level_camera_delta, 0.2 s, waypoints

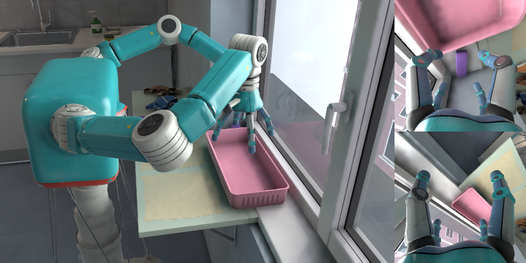R 112 431 797, 0 100 0, -17 0 99, 126, tips 0 -73 123, 72 0 123, 0 72 123, -72 0 123. L 152 641 1372, 5 100 8, -84 9 -54, 85, tips 0 49 123, 49 0 123, 0 -49 123, -49 0 123. Base. Camera 768, 0 47 88, 100 1 0

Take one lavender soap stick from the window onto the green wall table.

R500500500 L503524516502500501503t500501500i501500500m500499500r499500500 B500500500
